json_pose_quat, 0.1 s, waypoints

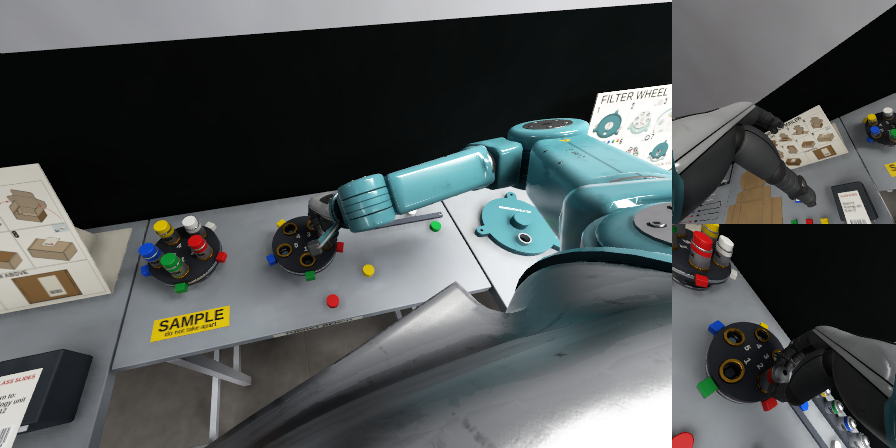R 391 -184 117, 0 1 -100, 100 -4 0, 25, tips 14 26 124, 24 66 125, 7 66 125. L 446 351 529, 0 0 -100, -100 0 0, 96, tips 15 12 123, 21 -106 124, 4 -106 125. Base. Head -31 54. Camera 105 -38 588, 50 -31 -81, -52 -85 0
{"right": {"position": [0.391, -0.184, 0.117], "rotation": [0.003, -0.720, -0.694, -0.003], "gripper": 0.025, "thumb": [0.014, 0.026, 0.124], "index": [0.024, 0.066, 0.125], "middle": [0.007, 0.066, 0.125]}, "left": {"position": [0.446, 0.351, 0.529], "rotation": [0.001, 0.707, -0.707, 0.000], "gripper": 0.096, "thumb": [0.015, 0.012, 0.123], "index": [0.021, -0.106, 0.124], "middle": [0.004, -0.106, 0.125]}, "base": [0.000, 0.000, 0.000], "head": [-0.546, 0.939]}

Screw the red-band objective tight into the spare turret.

{"right": {"position": [0.390, -0.184, 0.118], "rotation": [-0.002, -0.770, -0.638, 0.000], "gripper": 0.011, "thumb": [0.013, 0.027, 0.124], "index": [0.024, 0.067, 0.125], "middle": [0.006, 0.067, 0.125]}, "left": {"position": [0.445, 0.351, 0.528], "rotation": [0.000, 0.707, -0.707, 0.000]}, "head": [-0.543, 0.938]}
